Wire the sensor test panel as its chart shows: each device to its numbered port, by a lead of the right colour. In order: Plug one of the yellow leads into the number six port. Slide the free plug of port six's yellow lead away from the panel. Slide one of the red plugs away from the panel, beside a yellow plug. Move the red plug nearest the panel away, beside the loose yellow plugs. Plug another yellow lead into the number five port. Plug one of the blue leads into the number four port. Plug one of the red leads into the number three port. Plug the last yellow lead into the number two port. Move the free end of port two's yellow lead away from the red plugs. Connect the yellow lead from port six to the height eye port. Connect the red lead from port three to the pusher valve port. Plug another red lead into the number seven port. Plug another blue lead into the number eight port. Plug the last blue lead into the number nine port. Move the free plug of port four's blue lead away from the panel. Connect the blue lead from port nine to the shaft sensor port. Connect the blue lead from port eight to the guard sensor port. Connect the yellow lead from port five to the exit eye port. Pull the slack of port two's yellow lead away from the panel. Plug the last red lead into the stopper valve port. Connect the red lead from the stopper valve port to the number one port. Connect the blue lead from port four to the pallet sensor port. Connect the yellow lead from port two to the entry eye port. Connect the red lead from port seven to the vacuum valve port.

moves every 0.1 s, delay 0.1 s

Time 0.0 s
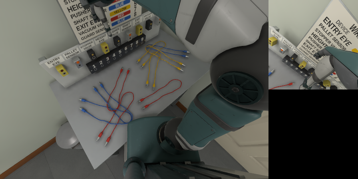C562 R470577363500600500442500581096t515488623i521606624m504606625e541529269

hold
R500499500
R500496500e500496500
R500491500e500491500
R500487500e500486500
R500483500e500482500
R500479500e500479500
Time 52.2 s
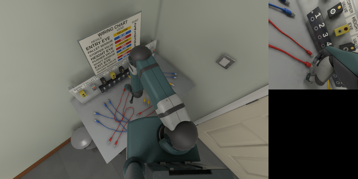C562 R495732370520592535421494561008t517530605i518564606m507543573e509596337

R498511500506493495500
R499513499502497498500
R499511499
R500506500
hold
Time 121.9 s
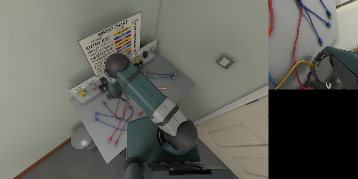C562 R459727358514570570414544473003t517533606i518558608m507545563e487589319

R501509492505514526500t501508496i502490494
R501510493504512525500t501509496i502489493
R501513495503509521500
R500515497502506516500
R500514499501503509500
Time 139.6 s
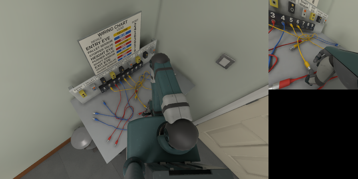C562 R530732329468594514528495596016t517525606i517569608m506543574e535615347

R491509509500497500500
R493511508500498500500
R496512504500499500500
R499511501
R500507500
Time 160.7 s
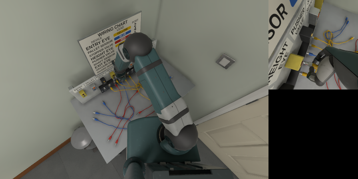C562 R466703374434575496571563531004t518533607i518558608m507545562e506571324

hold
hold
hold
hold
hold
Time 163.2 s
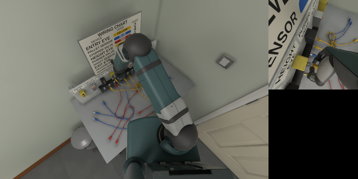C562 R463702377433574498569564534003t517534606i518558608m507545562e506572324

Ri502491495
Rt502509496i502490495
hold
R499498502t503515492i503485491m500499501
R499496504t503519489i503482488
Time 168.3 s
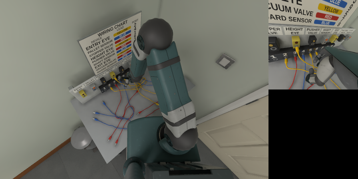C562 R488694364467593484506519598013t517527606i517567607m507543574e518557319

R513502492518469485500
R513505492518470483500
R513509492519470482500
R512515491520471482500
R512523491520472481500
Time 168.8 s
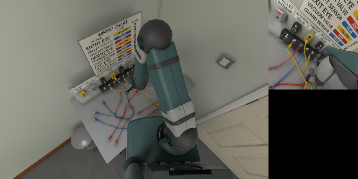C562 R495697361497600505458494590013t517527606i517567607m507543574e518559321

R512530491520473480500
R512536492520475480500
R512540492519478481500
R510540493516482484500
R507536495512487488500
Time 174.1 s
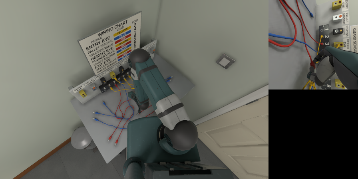C562 R504727357524578558410495543003t518533607i519558608m507545563e509600338

R499478509500490487500
R499469513500487482500i501494497
R499465516500484478500i501495497
R498464520499481476500i501494497
R499466524498480476500t501506497i501493497
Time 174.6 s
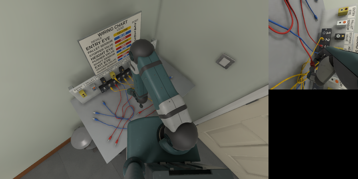C562 R504717362530572563405514529003t518533607i519558608m507545563e511582333

R499470528498479476500t500507496i501492496
R498474531498478477500t501508496
R496478532497477478500t501509495i502491495
R495481530496476480500t501510495i502490495
R490487521496476482500
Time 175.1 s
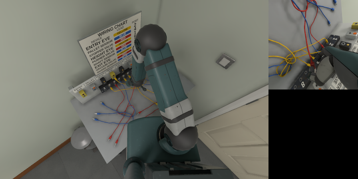C562 R502701376531560574417554492003t518533607i518558608m507545563e517564325

R484494512496476484500
R480501506497478488500
R478506503498482491500
R479509505499488495500t501509495i502491495
R483509508499493497500t500505497i501494497
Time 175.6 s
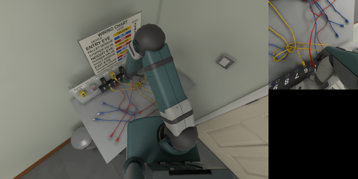C562 R493697385513557581449574456003t518533607i518558608m507545563e514564324

R487506510i501495497
R490504509500499500500t500504498
R494502505
hold
R500500500
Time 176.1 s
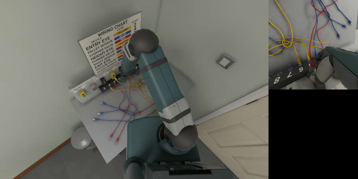C562 R486700389510557581454575452003t518533607i519558608m507545563e511569325

hold
hold
R497500503499499499500
R494500507498499499500
R493500509
R494500508
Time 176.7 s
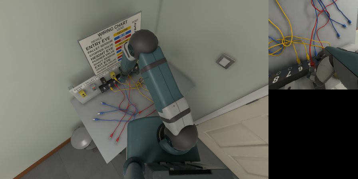C562 R485701391509558581455575451003t518533607i519558608m507545563e510570326

R494500506
R495500505
Ri500494498
Rt499506497i500493497
Rt499507497i501492497
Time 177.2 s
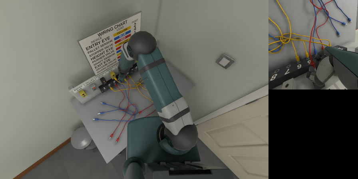C562 R483701393510559580455575451003t519533607i519558608m507545563e509572327

Rt499508496i502491496
R499499502t499509495i502490495
Rt499510495
Rt500512493i502488493
R498499504t501519489i504482489
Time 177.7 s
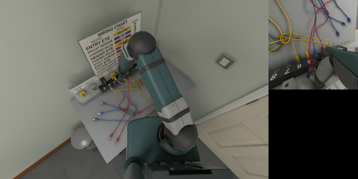C562 R482701393510559580455575451003t519533607i519558608m507545563e509572327

R496498506t501520488i504481488
R495498508500500500500i504480487
R494498510t500520488
R493498510
R492498510
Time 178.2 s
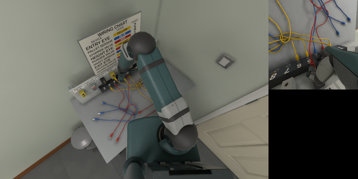C562 R482701394510559580455574450003t520534606i519558608m507545563e509573327

R494498508
hold
hold
hold
R497497504t500514493i502485492
R500497501t500504498i501495498
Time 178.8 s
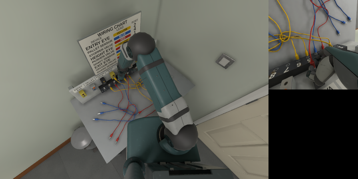C562 R481701396510559580455574450002t520534606i519558608m507545563e508573328

Rt500498500i500501500
R500498501t500496501i499503500
Rt499494500i499506499m500500501
Rt498493502i499507499m500499505
Rt497497500i498506499m500500506
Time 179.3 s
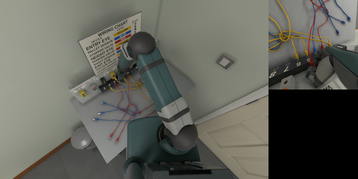C562 R481700395509559580455575451008t521531607i519562608m507545563e509572327

Ri499502500m500500506
R500498497t498493500i499507500m500500506
R498493494500499500500i499506500m500499505
R498488489
R500484485t499498499
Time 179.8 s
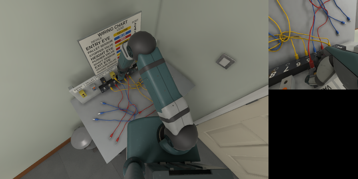C562 R481700394509559580455575450019t517524607i517571608m507544572e509571326

R505483483499504502500
R511484482499511505500
R518489481498519508500
R524496482498526512500
R527501483498532514500
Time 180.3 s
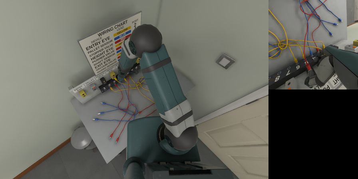C562 R484691386514560579447572455023t516520606i516574608m507543574e512561320

R528502483497534516500
R528504482497535516500
R527506481497535517500
R526509479497534518500
R523511477497534519500
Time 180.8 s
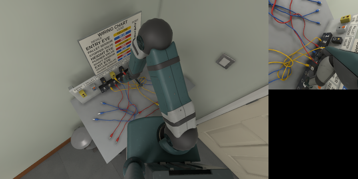C562 R501693374539573556412547501023t516520606i516574608m507543574e518557319

R521514475497534519500
R519516474497533520500
R518517472498532520500
R518517472498532521500
R517519470498532522500
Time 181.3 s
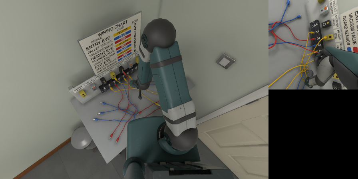C562 R510700361537588529415519550023t516520606i516574608m507543574e522560324

R516520468497532523500
R514522466497531523500
R512524463498530524500
R510526460498530525500
R509528458498529526500
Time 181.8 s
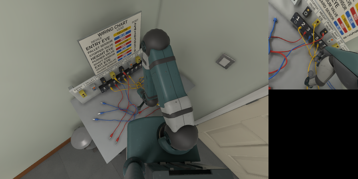C562 R518713341504599510461493592023t516520606i516574608m507543574e522578335

R507527458498525525500
R505524459499521523500
R503521461499516519500
R502517464499511515500
R501514466499506512500
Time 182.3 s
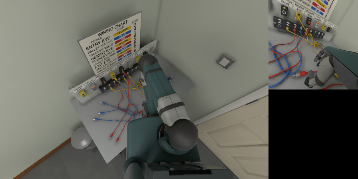C562 R519726319466593512508490599023t516520606i516574608m507543574e519617343

R500512469499503509500
R500510473498502507500
R500508477498501506500
R500505485499500505500
R500502493500500502500
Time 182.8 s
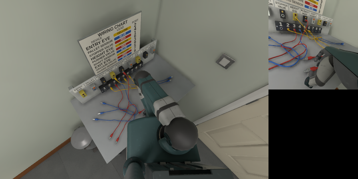C562 R519731303452587513516495599023t516520606i516574608m507543574e514640337

hold
hold
hold
R499503505
R499507510501501499500
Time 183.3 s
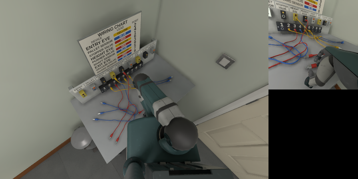C562 R519732302450586513516495599023t516520606i516574608m507543574e514643336

R499510510
R500512506
R500512503
R500510501
hold
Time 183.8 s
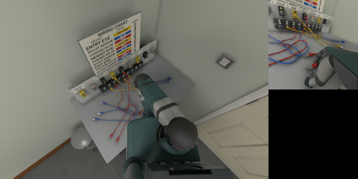C562 R519737305451586514517494598023t517520606i516574608m507543574e515643336

R500504501m499500501
R500504501500500500500
Rt498499502
hold
Rt499504502i501495500
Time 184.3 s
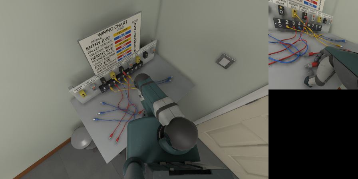C562 R519738305451586513517495598022t518521605i516574608m506543574e515644336

R500502501
R500501502500501501500t500504501i501495500
R500501502i500495500
R500500501t499502500i500495500
Rt499502500i500498500
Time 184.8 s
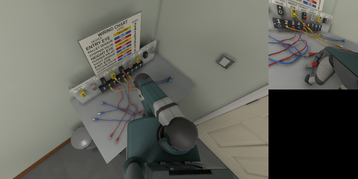C562 R519737305450586513518495598015t518526606i517567608m506543574e515643336

Rt500503500i500501500
Rt500503500
Rt500504500
hold
Rt500503500
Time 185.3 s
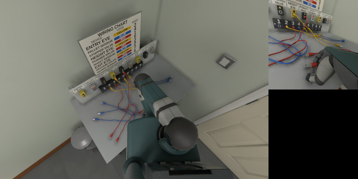C562 R519737305450586514518495598011t518530606i517567608m506543574e515643336

hold
R500499500t500501500
R500495500t500500499i501496499m500500499
R500490500t500502498i501494498m501500497
R500486500
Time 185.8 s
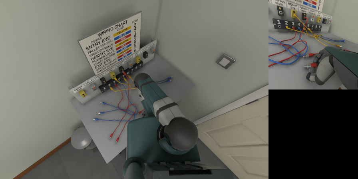C562 R519737305450586513518495598008t518532606i518567608m506543574e515643336

R500486500t500504498i500495498m500500497
R500492500t500501501i500497501m500500503
Rt500501502i500497502
Rt500501502i500497502
Rt500502501i501496501
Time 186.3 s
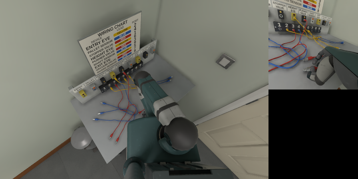C562 R519732305450586513518495598001t518535606i518559608m506543574e515639337

Rt500503500i501495500
Rt500503500i501495500
Rt500503500i500495500
Rt500496500i499503500
R500500499500498498500t500486501i498516499
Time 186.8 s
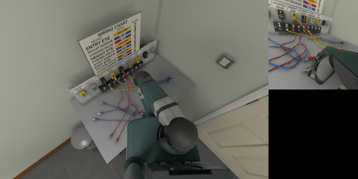C562 R519732305450586514518495598000t518538607i519553608m507543575e515639337

R500500498500496496500t499487501
R501499497499494493500
R501499496499493492500t499497499
R501500496499492492500t500499499
R500500497499493493500
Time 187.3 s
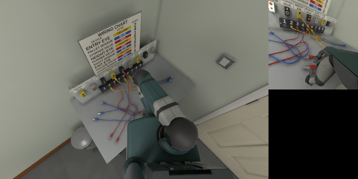C562 R519732304457590509510495599016t517525607i517569607m507543575e514637338

R500500498
R500500499500499499500
hold
hold
R500503505500502501500
R500507509500503501500
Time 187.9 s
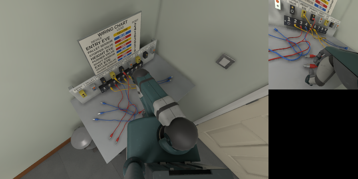C562 R519732303463593506503495600016t517525607i517569607m506543575e513635338

R500510509500503501500
R499512507
R500512503
R500510501
hold
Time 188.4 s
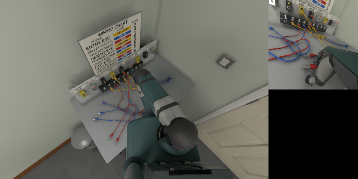C562 R519737307461592507506495600016t517525607i517569607m506543575e515636338

R500503501
hold
hold
Rt499504501i500495500
R500501501t500504501
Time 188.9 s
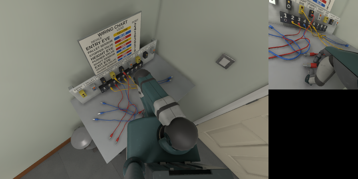C562 R519738306462592507507495600016t518525605i517569607m507543575e514637338

Ri501495500
R500501502t500503501i501495500
Ri500495500
Rt499502500i500495500
Rt499503500i500498500
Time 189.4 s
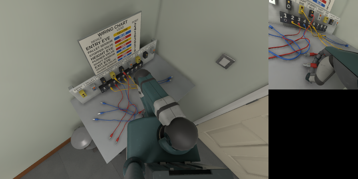C562 R519738307462592507507495600007t519530606i518561608m507543575e515637338

Rt499501500i500499499m500500499
Rt500504498i501495497m500500497
R500499501t500507496i502492495
R500495501t500507497i502492496m500500497
R500490500t500505498i501494498m500500497
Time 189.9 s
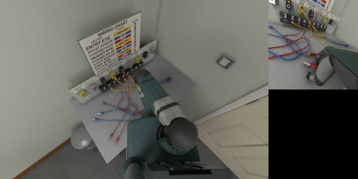C562 R519738307462592507507495600003t518532605i519558606m507543572e515637338

R500487500t500502500i500496500m500500497
R500486500t500502499m500500497
R500491500m500500497
Rm500500497
hold
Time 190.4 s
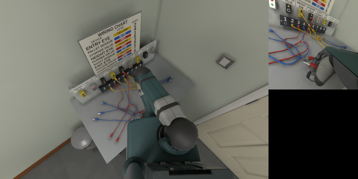C562 R519732307462592507507495600003t519533606i518559608m507543567e514632339

Rm500500497
R500499502500502501500
R500498512502507505500
R499498523503512510500m500501499
R499498533504516514500
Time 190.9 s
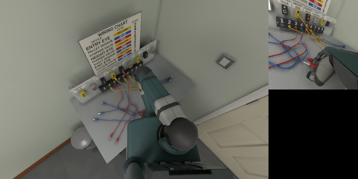C562 R519731310457590512514494599003t519533606i518559608m507543564e516632340

R499498538505517515500
R499499539505515514500t500503498i501495497
R499501538504512512500t500504498i501494497m500501500
R499503537504510511500t500502498i501495497
R499504534504509510500t500503498
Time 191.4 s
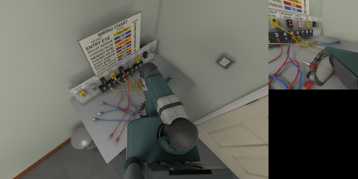C562 R517731331442575531540494591003t519533606i518558608m507545563e523628343

R500508524503506508500t500504498i501494497
R501512515501504504500t499503498i501495498
R501513507500502502500t499502498i501496498
R501509502
R501500499
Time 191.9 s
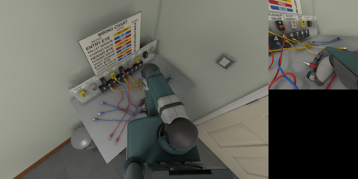C562 R517736341437568539549495587004t519533606i519558608m507545563e525630343

R500491500
R500484500
R500483500
R500489500
R500496500
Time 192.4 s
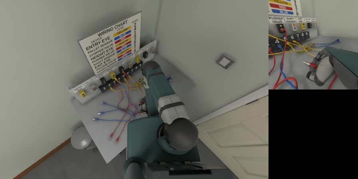C562 R517731341438568538549495587004t519533606i519558608m507545563e525626344

hold
hold
R504490507497503501500
R509478514494506501500
R514468521491508502500
R517463525489510502500
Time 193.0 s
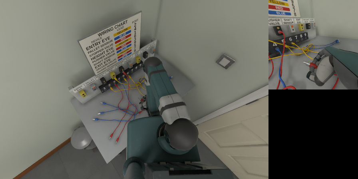C562 R519725344438569538552499585004t519533606i519558608m507545563e528617345

R520460530488511503500i501495498
R523461533488512503500t500504498i501494497
R527462537488513503500i501493497
R530464540488513503500t500506497i501492496
R532467543488513503500t500507496
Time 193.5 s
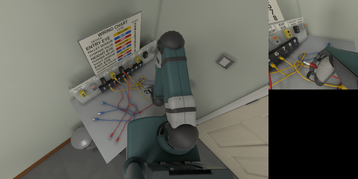C562 R528707358442573536567518572003t519533606i519558608m507545563e540577339

R532470545488512503500t500508496i501491495
R529477547488511503500i502491495
R525486549487510504500t500509496i502489495
R519497550487509504500
R512506547487507504500
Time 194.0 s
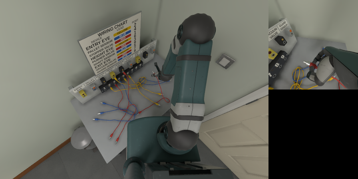C562 R544692385444577532579538547003t519533606i518558608m507545563e550558326

R500516538488504503500
R488523527489501503500
R475528514491498502500
R466531505493496501500
R462532499495495501500
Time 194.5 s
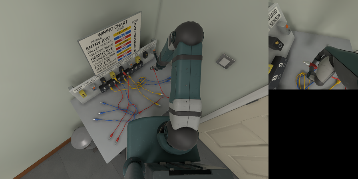C562 R542699402442579520580550533003t519533607i518557608m507545563e548570335

R460531496495495501500
R461528495496494501500
R462525495497494500500
R465521496497494500500
R468518498498495500500t500507496i501493496m500500499
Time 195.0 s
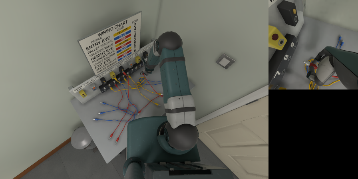C562 R522715400440579506576555536003t519533607i518557608m507545563e536583341

R474515501499496500500t500504498i501495498
R479513504499497500500
R484510506500497500500
R489507506
R494503504
